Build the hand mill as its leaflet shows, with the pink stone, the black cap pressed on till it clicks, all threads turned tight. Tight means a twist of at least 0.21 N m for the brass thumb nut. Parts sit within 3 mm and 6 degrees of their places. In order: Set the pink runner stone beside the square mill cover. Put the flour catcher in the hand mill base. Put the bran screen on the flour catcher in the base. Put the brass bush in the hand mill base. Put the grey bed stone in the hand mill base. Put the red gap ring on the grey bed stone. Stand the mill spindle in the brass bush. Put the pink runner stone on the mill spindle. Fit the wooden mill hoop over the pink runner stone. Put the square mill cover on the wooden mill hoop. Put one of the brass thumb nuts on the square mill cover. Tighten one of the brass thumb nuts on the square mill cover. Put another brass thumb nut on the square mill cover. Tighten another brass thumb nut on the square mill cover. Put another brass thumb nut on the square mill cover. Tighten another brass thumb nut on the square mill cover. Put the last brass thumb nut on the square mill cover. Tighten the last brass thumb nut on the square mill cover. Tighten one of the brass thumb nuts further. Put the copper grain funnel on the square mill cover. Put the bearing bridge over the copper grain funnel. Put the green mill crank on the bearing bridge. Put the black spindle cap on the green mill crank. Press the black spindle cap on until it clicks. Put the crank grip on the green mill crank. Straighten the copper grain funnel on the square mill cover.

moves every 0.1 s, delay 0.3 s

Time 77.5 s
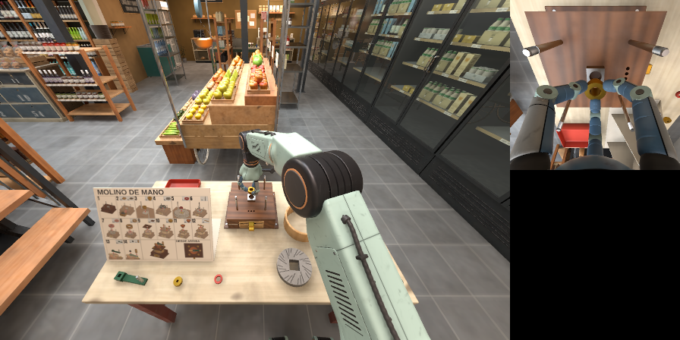C541 R497643380498600500451499413026t500479645i519511646m483511646e530554304 E500541

R500507500499500500500
R501515500
R501516501
R500512500
hold
R500502500
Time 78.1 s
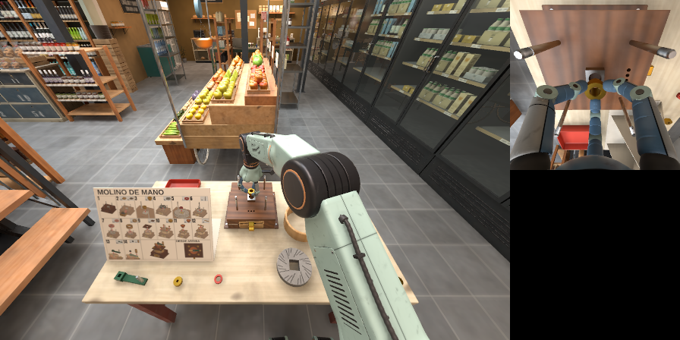C541 R497647380498600499451498413026t500479645i519511646m483511646e530555304 E500541

hold
hold
R500501500
R500503500
R500504500
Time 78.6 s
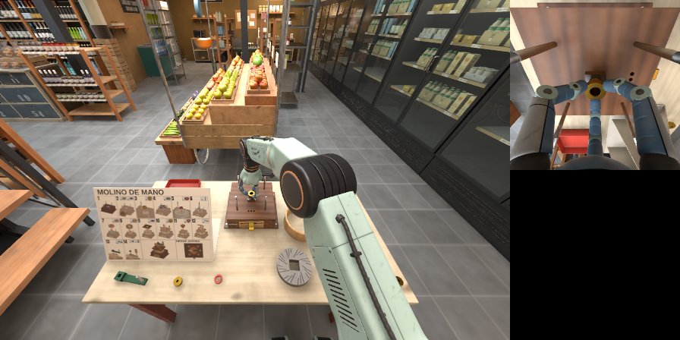C541 R497650380498600499451498413026t500479645i519511646m483511646e530557305 E500541

R500503500
R500502500
hold
hold
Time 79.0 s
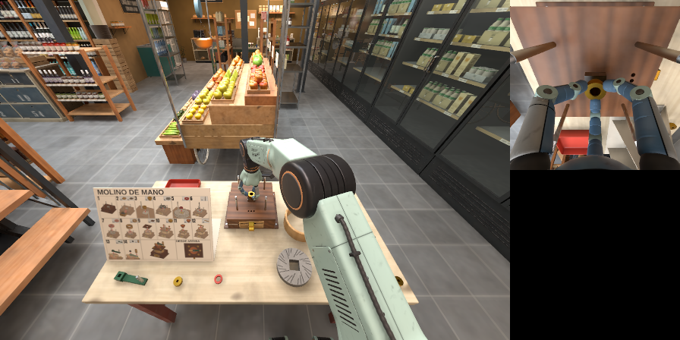C541 R497651380498600499451498413026t500479645i519511646m483511646e530557306 E500541

hold
R500504500
R500508500
R500506500
hold
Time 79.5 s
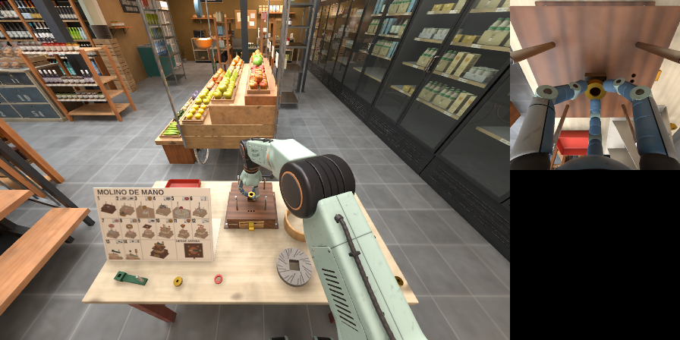C541 R497652380498600499451498413026t500479645i519511646m483511646e530557306 E500541

hold
Rt500513494i482490491m518489490
Rt500501500i499500500m501500500
R500502500t500498500i502501500m498501500
Rt500496500i503502500m497502500
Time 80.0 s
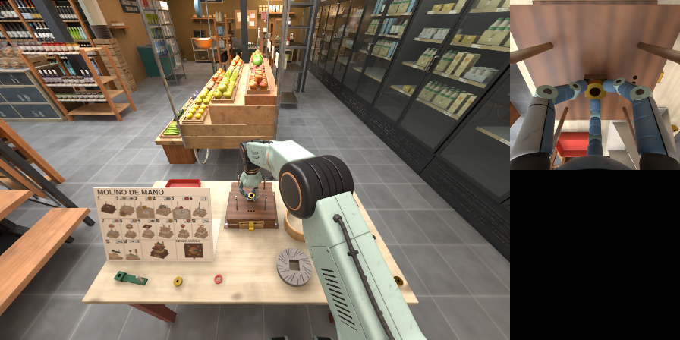C541 R497654380498600499451498413026t500479645i519511646m483510646e529558306 E500541

Rt500494499i505503500m494504499
Rt500493500i506503501m493504500
R500501500t500497501i507504502m495503500
Ri507504502m498501500
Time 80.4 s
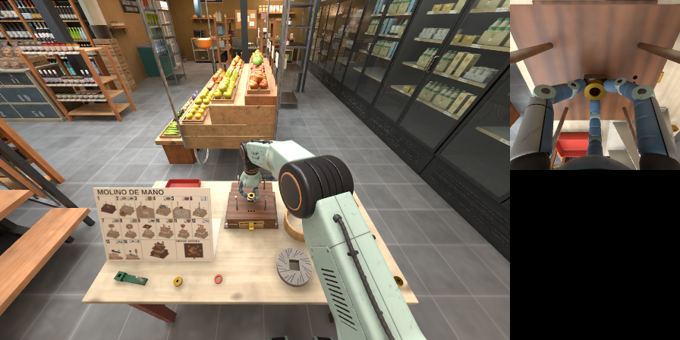C541 R497654380498600499451498413032t500475646i520512645m480512647e529558306 E500541

Ri508504502
Ri501500500
Ri498499500
hold
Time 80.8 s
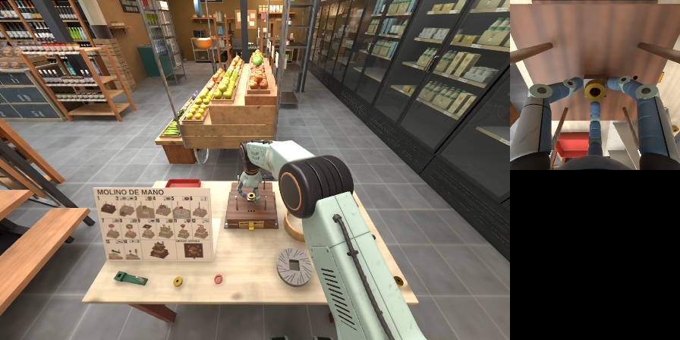C541 R497654380498600499451498413044t500471647i527516647m474515646e529558306 E500541

Ri498499500
R500493500t500487500i510506500m489506500
R500481500t500475500i521512500m479512500
R500467500t500466500i530517500m470517500
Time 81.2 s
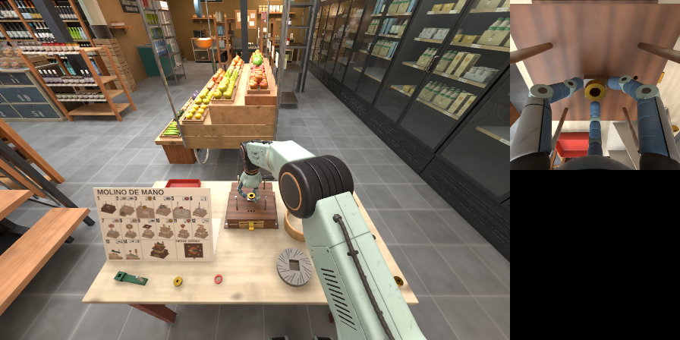C541 R497654380498600499451498413043t500471647i526515647m475515646e529558306 E500541

R500455500t500463500i533519500m467519500
R504453494t500469499i528516499m472516499
R510458483t500482499m483510499
R518470471499501500500t500493499
